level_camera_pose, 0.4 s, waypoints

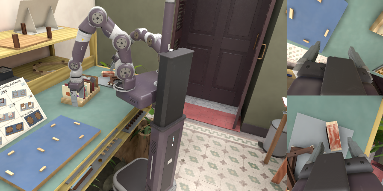R -243 689 1843, -50 86 9, -5 -13 99, 79. L -338 625 1098, 1 100 1, 10 -1 99, 94. Base. Camera 786, 3 46 89, 100 -6 0
R439672711450586509495487599079 L416656524501600501510499599094 B500500500

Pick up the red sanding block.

R438673711449586509495486599079
